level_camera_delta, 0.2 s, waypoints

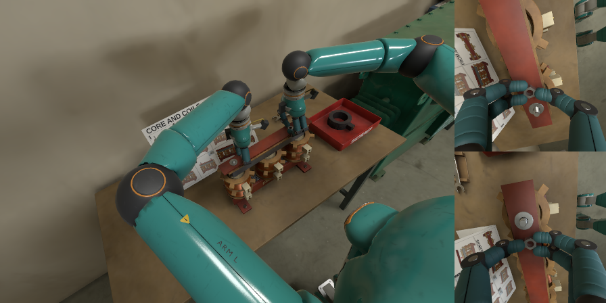R 134 532 500, 1 100 1, 42 0 -91, 11, tips 0 -17 130, 12 12 131, -12 11 130. L -31 532 403, -1 100 -1, 21 -1 -98, 9, tips 0 15 130, 12 -12 130, -12 -11 131. Base. Camera 755, -12 77 63, 99 16 0

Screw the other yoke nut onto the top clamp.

R500501500500500500501t500498500i500502500m500495500 L500501500500500500498t500498498i500501499m500501499 B500500500
